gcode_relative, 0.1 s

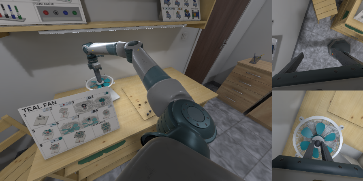R 740 -437 163, 0 0 -100, -98 21 0, 27. L 378 532 386, 0 0 -100, 0 -100 0, 128. Base. Head -56 40. Camera 103 -70 605, 43 -63 -64, -83 -56 0

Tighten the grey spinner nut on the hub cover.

T1 G91 G1 X0.0 Y0.0 Z0.0 A0.0 B0.0 C-3.1 S0.5
